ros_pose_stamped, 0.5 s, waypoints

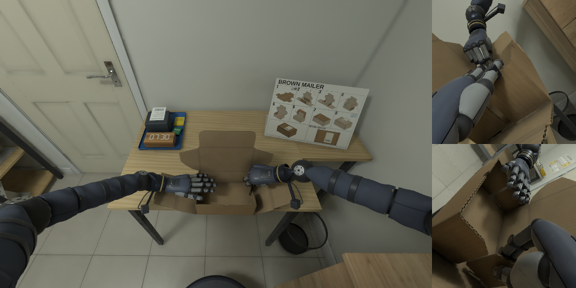R 503 -143 62, 31 15 -94, 4 98 18, 0, tips 15 41 124, 21 53 124, 6 52 125, -10 43 56, -22 42 51. L 471 83 21, 7 -50 -86, 0 86 -50, 28, tips 54 -105 73, 27 -144 97, 5 -153 102, -18 -145 97, -40 -123 85. Base. Head 0 48. Camera 128 0 717, 67 0 -74, 0 -100 0
right_pose: {position: {x: 0.5028, y: -0.1434, z: 0.0621}, orientation: {x: 0.035, y: 0.983, z: 0.084, w: 0.157}}
right_gripper: {position: 0.0000}
right_thumb: {thumb_x: 0.0146, thumb_y: 0.0405, thumb_z: 0.1241}
right_index: {index_x: 0.0214, index_y: 0.0528, index_z: 0.1243}
right_middle: {middle_x: 0.0064, middle_y: 0.0520, middle_z: 0.1252}
right_ring: {ring_x: -0.0104, ring_y: 0.0433, ring_z: 0.0560}
right_little: {little_x: -0.0220, little_y: 0.0419, little_z: 0.0507}
left_pose: {position: {x: 0.4710, y: 0.0831, z: 0.0207}, orientation: {x: -0.009, y: 0.965, z: -0.260, w: 0.032}}
left_gripper: {position: 0.0283}
left_thumb: {thumb_x: 0.0542, thumb_y: -0.1050, thumb_z: 0.0735}
left_index: {index_x: 0.0269, index_y: -0.1435, index_z: 0.0970}
left_middle: {middle_x: 0.0048, middle_y: -0.1530, middle_z: 0.1023}
left_ring: {ring_x: -0.0177, ring_y: -0.1450, ring_z: 0.0975}
left_little: {little_x: -0.0398, little_y: -0.1230, little_z: 0.0852}
base: {forward: 0.0000, left: 0.0000, turn_left: 0.000}
head: {pan: -0.002, tilt: 0.836}

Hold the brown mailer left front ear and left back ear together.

right_pose: {position: {x: 0.5018, y: -0.1438, z: 0.0573}, orientation: {x: 0.035, y: 0.984, z: 0.083, w: 0.151}}
right_thumb: {thumb_x: 0.0248, thumb_y: 0.0755, thumb_z: 0.1053}
right_index: {index_x: 0.0198, index_y: 0.0377, index_z: 0.1167}
right_middle: {middle_x: 0.0043, middle_y: 0.0339, middle_z: 0.1151}
right_ring: {ring_x: -0.0097, ring_y: 0.0428, ring_z: 0.0559}
right_little: {little_x: -0.0216, little_y: 0.0419, little_z: 0.0506}
left_pose: {position: {x: 0.4585, y: 0.0832, z: 0.0044}, orientation: {x: -0.033, y: 0.965, z: -0.255, w: -0.058}}
left_gripper: {position: 0.0309}
left_thumb: {thumb_x: 0.0562, thumb_y: -0.1030, thumb_z: 0.0755}
left_index: {index_x: 0.0271, index_y: -0.1428, index_z: 0.0971}
left_ring: {ring_x: -0.0178, ring_y: -0.1449, ring_z: 0.0970}
left_little: {little_x: -0.0398, little_y: -0.1231, little_z: 0.0852}
head: {pan: -0.004, tilt: 0.838}
